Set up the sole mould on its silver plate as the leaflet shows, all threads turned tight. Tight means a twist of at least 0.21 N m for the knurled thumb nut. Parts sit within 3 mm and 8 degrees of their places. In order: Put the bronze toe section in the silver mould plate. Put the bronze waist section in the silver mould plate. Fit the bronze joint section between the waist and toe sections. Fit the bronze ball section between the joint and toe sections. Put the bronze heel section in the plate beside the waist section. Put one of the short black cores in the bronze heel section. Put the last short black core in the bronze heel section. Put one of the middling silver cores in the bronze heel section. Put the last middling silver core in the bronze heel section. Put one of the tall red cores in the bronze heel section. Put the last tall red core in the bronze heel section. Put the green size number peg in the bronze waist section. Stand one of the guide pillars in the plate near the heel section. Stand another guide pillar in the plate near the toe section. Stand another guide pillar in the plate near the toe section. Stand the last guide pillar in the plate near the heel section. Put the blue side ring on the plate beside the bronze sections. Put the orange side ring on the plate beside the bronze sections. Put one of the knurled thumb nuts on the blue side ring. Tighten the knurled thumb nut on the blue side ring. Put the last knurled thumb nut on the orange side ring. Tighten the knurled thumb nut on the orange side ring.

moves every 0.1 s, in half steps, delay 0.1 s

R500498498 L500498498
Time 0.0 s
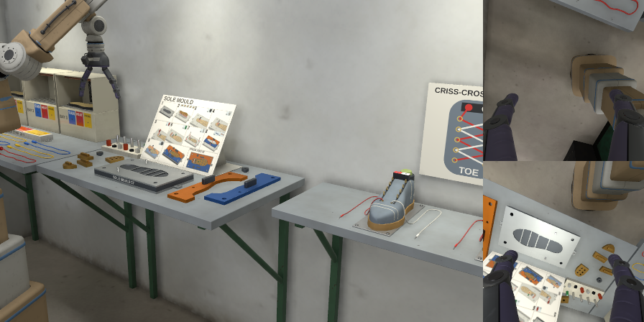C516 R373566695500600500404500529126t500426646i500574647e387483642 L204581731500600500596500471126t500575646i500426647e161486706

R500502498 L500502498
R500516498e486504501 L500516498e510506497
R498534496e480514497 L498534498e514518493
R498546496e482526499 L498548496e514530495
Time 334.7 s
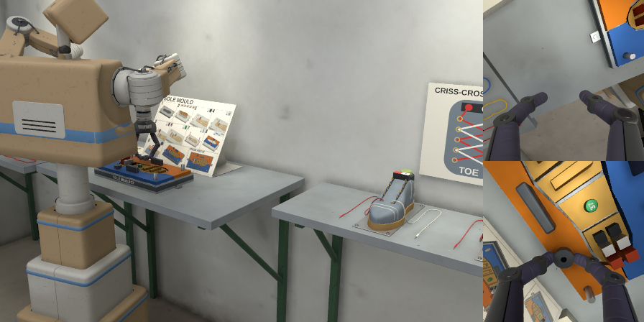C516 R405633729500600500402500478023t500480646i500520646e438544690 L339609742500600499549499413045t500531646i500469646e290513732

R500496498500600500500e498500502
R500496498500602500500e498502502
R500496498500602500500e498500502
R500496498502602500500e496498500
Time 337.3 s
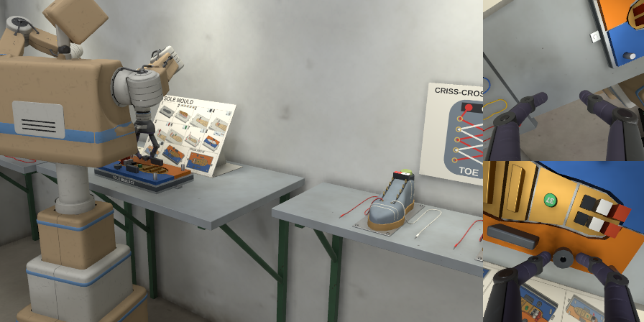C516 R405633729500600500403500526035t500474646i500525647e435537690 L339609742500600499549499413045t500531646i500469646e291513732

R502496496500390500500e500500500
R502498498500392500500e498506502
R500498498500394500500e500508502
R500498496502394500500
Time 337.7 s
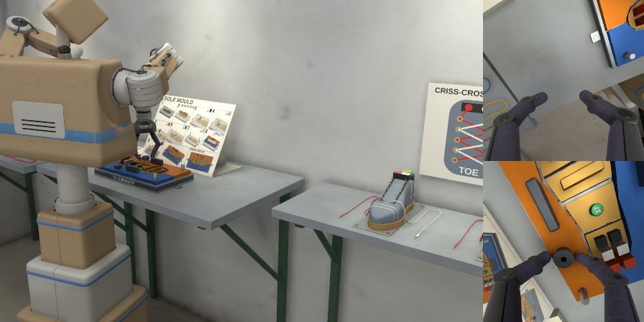C516 R405633729500600500419500441035t500474646i500525647e435536690 L339609742500600499549499413045t500531646i500469646e291513732

R502498496502392500500e498500500
R502496496500392500500e502502500
R502498496500416500500
R502498498500458500500
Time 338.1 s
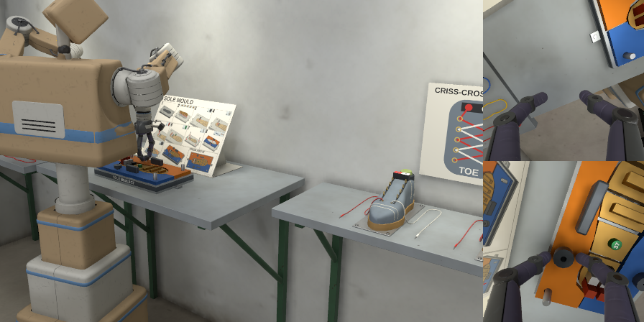C516 R405633729500600500474500403035t500474646i500525647e435536689 L339609742500600499549499413045t500531646i500469646e291513732

hold
hold
R500496496
Rt500505500i500494500
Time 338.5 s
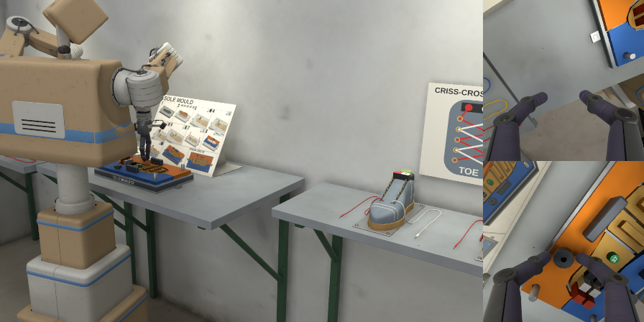C516 R405633729500600500493500400035t500474646i500525647e435535689 L339609742500600499549499413045t500531646i500469646e291513732

hold
Rt500505500i500494500
Rt500505500i500494500
Rt500504499i500493498
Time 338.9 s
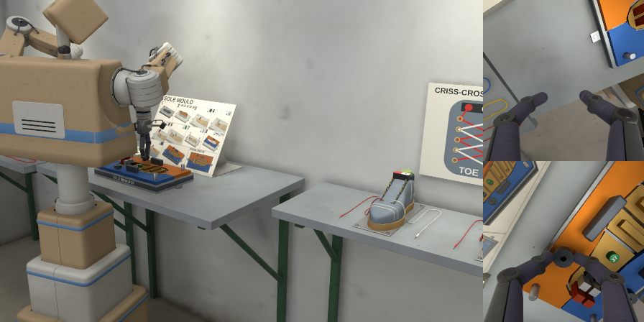C516 R405633729500600500493500400025t500479646i500520648e435535689 L339609742500600499549499413045t500531646i500469646e291513732

Rt500512495i500481492
Rt500519491i500471485
Rt500521490i500468484
R502498498500524500500t500521491
R502496498500568500500
R502496496500602500500
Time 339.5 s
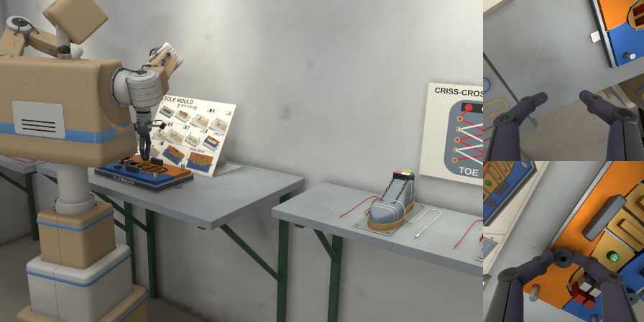C516 R405633729500600500487500401022t500481645i500519646e435536689 L339609742500600499549499413045t500531646i500469646e291513732

R502498496500612500500
R502498496500614500500
R502496496500616500500
R502496496500616500500e502520502
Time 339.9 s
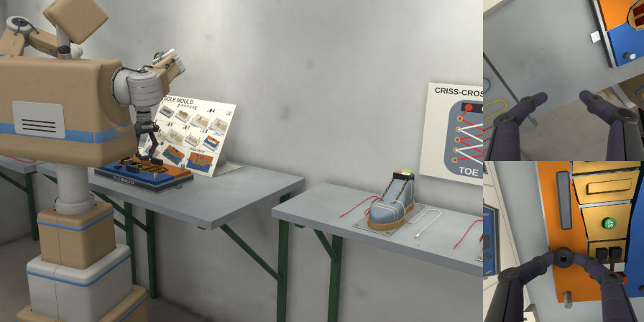C516 R405633729500600500415500447022t500481645i500519646e438542690 L339609742500600499549499413045t500531646i500469646e291513732

R502496496500614500500e496510500
R500496496500612500500e494498500
R500498496500616500500e492500501
R500498496500614500500e498504502
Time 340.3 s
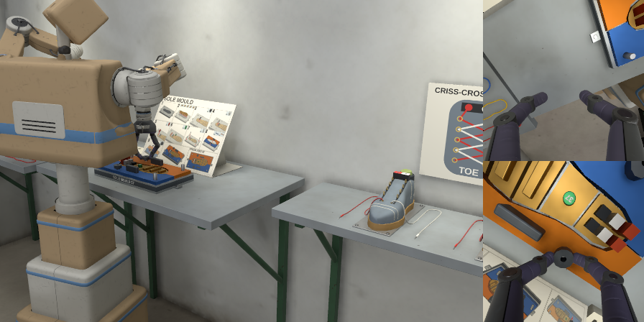C516 R405633729500600500401500516022t500481645i500519646e438543690 L339609742500600499549499413045t500531646i500469646e291513732

R500496496500614500500e498506502
R500496496500616500500e494498500
R500498496500612500500
R500496496500614500500e500504502
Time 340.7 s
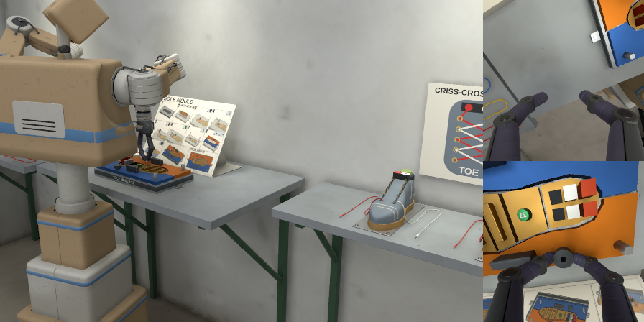C516 R405633729500600500444501583022t500481645i500519646e437543690 L339609742500600499549499413045t500531646i500469646e291513732

R500496496500614500500
R500496496500590500500
R500496496502544500500
R500496496502514500500
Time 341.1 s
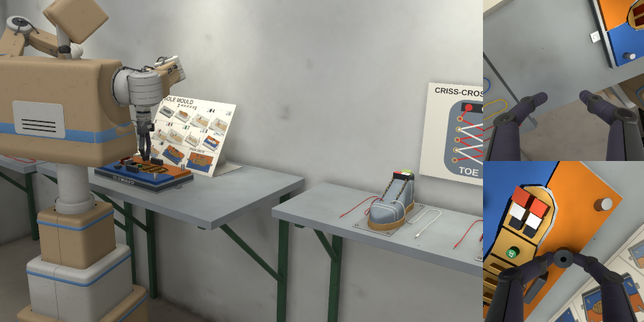C516 R405633729500600499521501598022t500481645i500519646e438546691 L339609742500600499549499413045t500531646i500469646e291513732

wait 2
Rt500511496i500483494
Rt500499500i500499500
Rt500498500i500502500
Rt500496500i500504500
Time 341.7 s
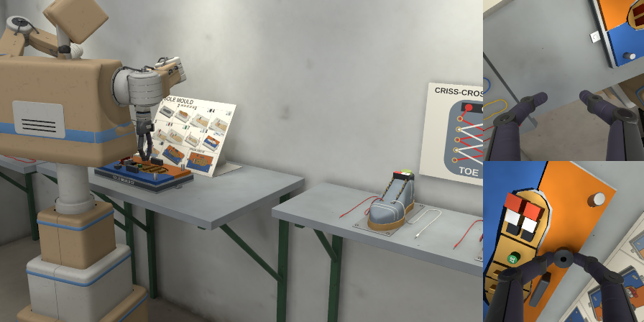C516 R405633729501600500523500597023t500480646i500519647e438546691 L339609742500600499549499413045t500531646i500469646e291513732

Rt500496500i500504500
R502498498
Ri500503500
hold
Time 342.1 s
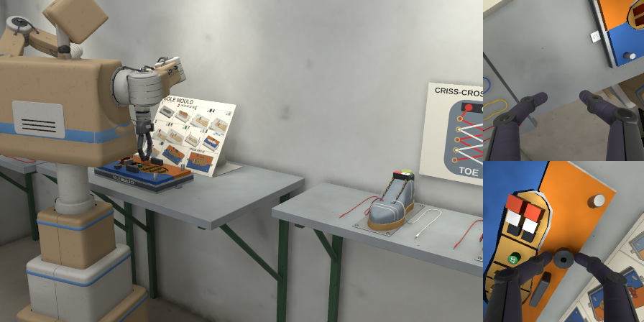C516 R405633729501600500523500597032t500475646i500524647e438546691 L339609742500600499549499413045t500531646i500469646e291513732

R502498496500476500500t500499500
R502498496500434500500e496482500
R502496496500400500500
R502496496500390500500
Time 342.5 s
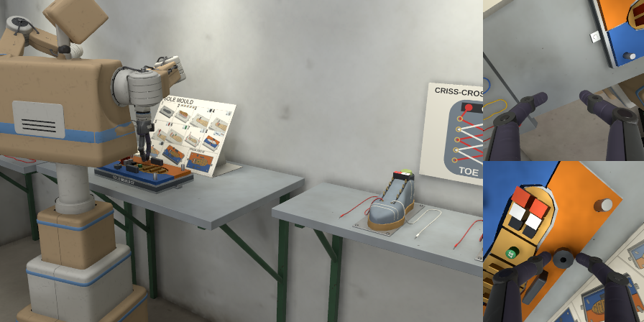C516 R405633729501600500502500600035t500474646i500525647e437544690 L339609742500600499549499413045t500531646i500469646e291513732

R502498496500390500500
R502498498500390500500e488474497
R500498496500386500500
R500496496500390500500
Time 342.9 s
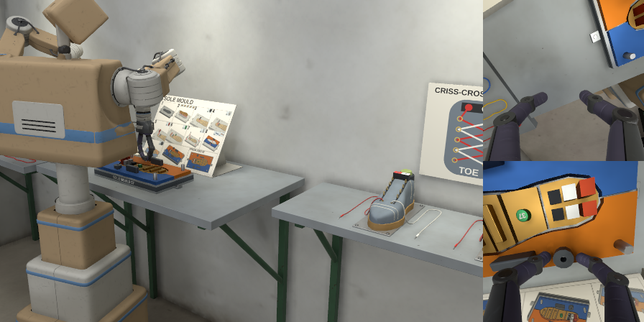C516 R405633729501600500430500571035t500474646i500526647e436539690 L339609742500600499549499413045t500531646i500469646e291513732

R502496496500388500500
R502496498500388500500e498496500
R502496496500388500500e500506502
R502498496500390500500e504508502
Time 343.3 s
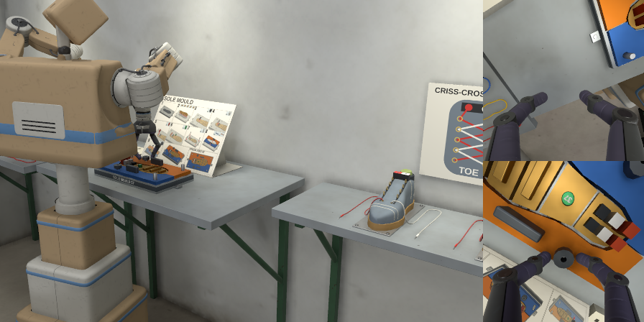C516 R405633729500600501401500488035t500474646i500526647e435536689 L339609742500600499549499413045t500531646i500469646e291513732

R500500496500390500500
R500498498500388500500e496506502
R502496496500388500500e500510502
R502498496500390500500e500504500
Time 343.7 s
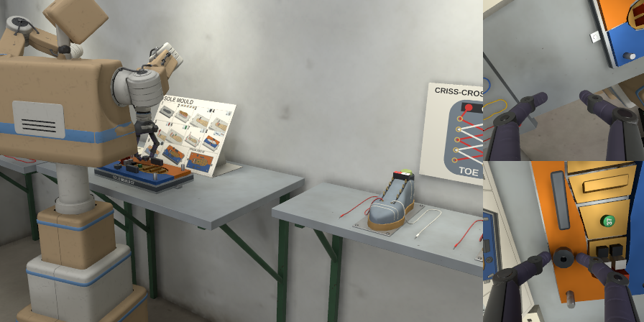C516 R405633729500600500440500420035t500474646i500526647e435536690 L339609742500600499549499413045t500531646i500469646e291513732

R502498498500390500500e496502500
R500496496500388500500e496500500
R500496496500412500500
R502498496500456500500
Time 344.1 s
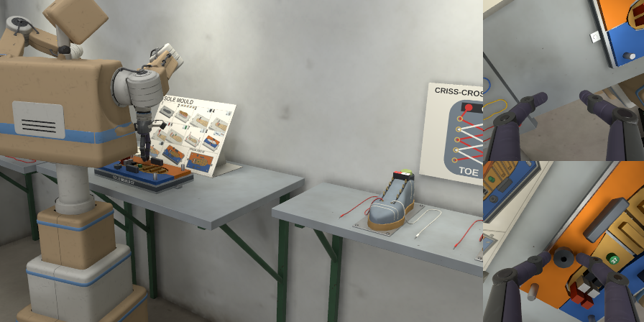C516 R405633729500600500514500401035t500474646i500526647e435536689 L339609742500600500549499413045t500531646i500469646e291513732

hold
hold
hold
Rt500504501i500494500
hold
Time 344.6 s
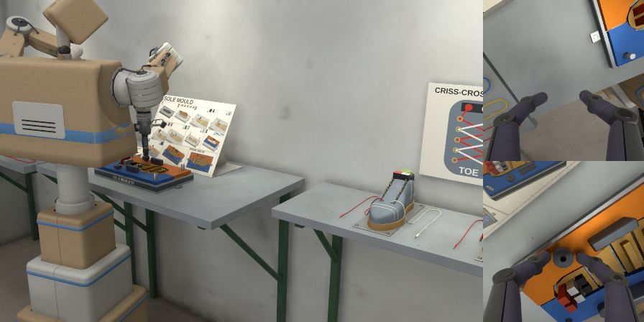C516 R405633729500600500525500403035t500474646i500526647e434535689 L339609742500600499549499413045t500531646i500469646e291513732

Rt500505500
Rt500506500i500494500
Rt500509497i500488496
Rt500516494i500477490
Rt500522489i500468483
Rt500522490i500469484
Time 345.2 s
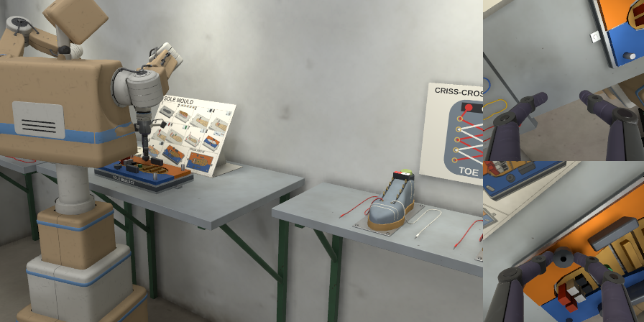C516 R405633729500600500525500403025t500479646i500520647e434535689 L339609742500600499549499413045t500531646i500469646e291513732

R502496498502522500500t500523490i500468484
R502496498502560500500i500468485
R502496498500588500500t500517494i500476490
R502496498500600500500t500513495i500480492
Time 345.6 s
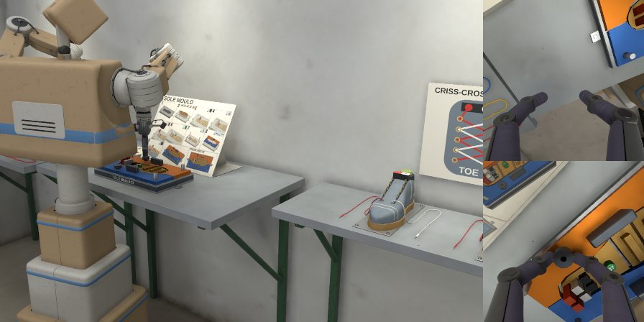C516 R405633729500600500506500400023t500480646i500519646e435537690 L339609742500600499549499413045t500531646i500469646e291513732

R502496496500604500500t500515495i500478492
R502496496500600500500t500517493i500475489
R502496496500602500500t500519492i500472487
R502496496500602500500t500521491i500469485e500512502
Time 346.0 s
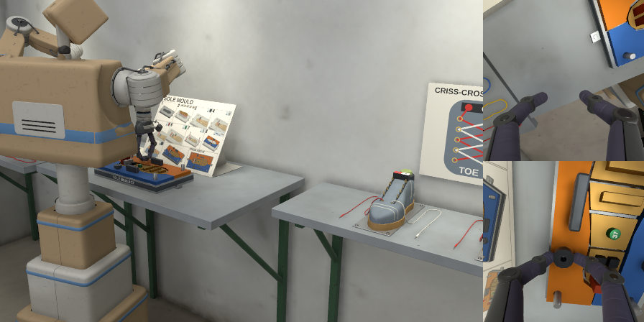C516 R405633729500600500438500421024t500480646i500520647e437542690 L339609742500600499549499413045t500531646i500469646e291513732

R502496496500600500500t500522490i500468484
R500496496500600500500e494500500
R500496496500600500500t500522491
R500496496500602500500e494498500
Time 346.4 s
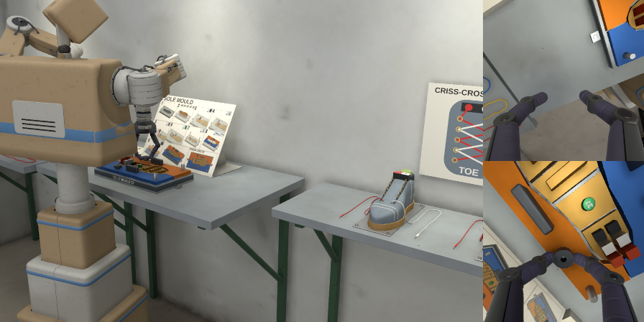C516 R405633729500600500402500482023t500480646i500519646e438544690 L339609742500600499549499413045t500531646i500469646e291513732

R500496496500602500500e492498501
R500496496500600500500
R500496496500602500500e500502502
R502496496500602500500e496500500
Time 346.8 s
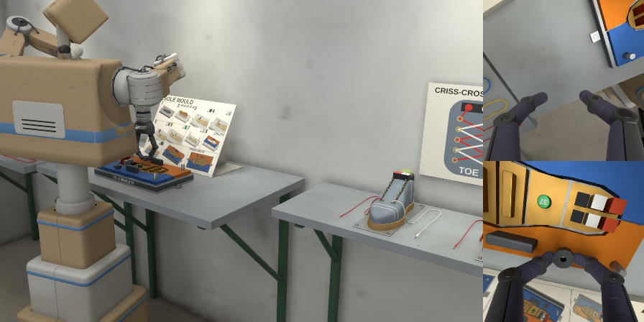C516 R405633729501600500415501553023t500480646i500519646e437544690 L339609742500600499549499413045t500531646i500469646e291513732

R502496496500578500500e496494500
R500496496500542500500
hold
hold
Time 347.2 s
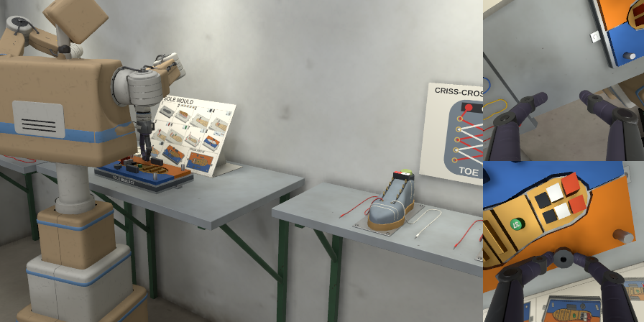C516 R405633729501600500455501589023t500480646i500519646e437543690 L339609742500600499549499413045t500531646i500469646e291513732

Rt500517494i500475490
Rt500506498i500491497
Rt500499500i500501500
Rt500497500i500503500
Rt500495500i500504500
hold
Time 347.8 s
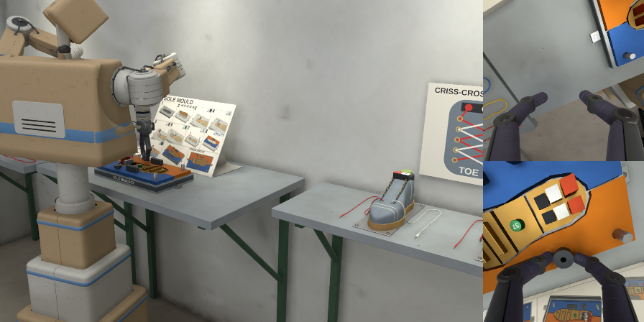C516 R405633729501600499455501589027t500478646i500522647e437543690 L339609742500600499549499413045t500531646i500469646e291513732

Rt500498500i500503500
hold
R502498498502494500500
R502498498502456500500
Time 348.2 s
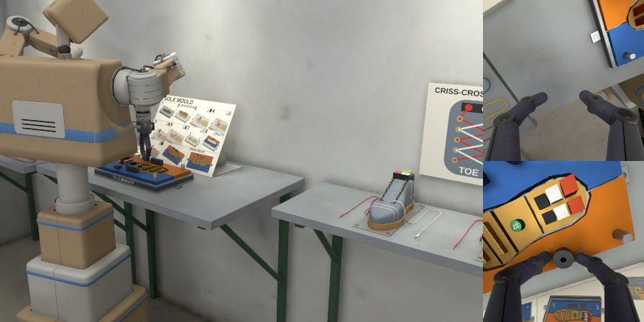C516 R405633729501600500453500589034t500474646i500525647e437543690 L339609742500600499549499413045t500531646i500469646e291513732

R502498496500416500500
R502496496500396500500
R502496498500392500500
R502498496500392500500e488474497
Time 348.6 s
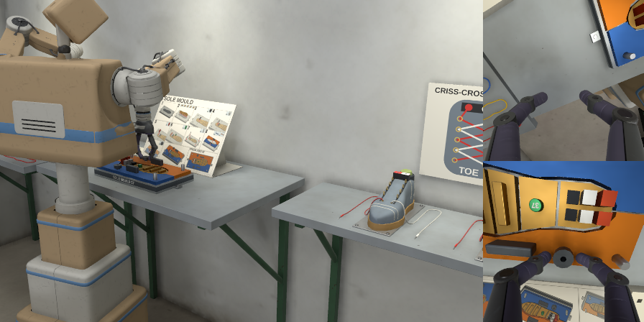C516 R405633729501600500408501540035t500474646i500525647e436539690 L339609742500600499549499413045t500531646i500469646e291513732

R500498496500392502500
R502496496500390500500t500499500e492488499
R502496498500392500500e498500500
R502498496500392500500e500502500
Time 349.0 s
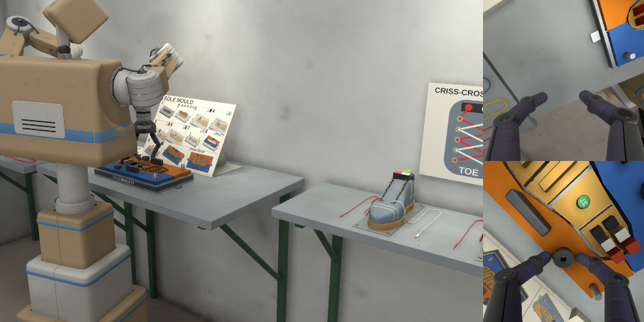C516 R405633729500600500407500463035t500474646i500525647e435536690 L339609742500600500549499413045t500531646i500469646e291513732

R502498496500392500500e496500500
R500496496500390500500e500502500
R500496498500390500500e498508502
R502498498500392500500
